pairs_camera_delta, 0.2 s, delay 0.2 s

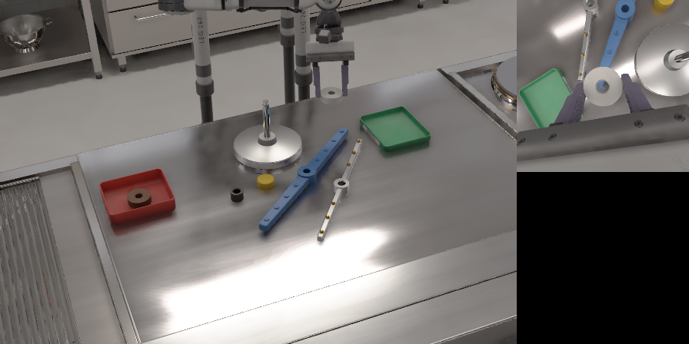R 175 -192 1931, 5 98 17, -100 5 -1, 53. Camera 1152, -4 -80 -60

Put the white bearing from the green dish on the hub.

position x=-101 y=-10 z=-31 rotation rx=+0.8 ry=+7.7 rz=+5.9 grip=-13
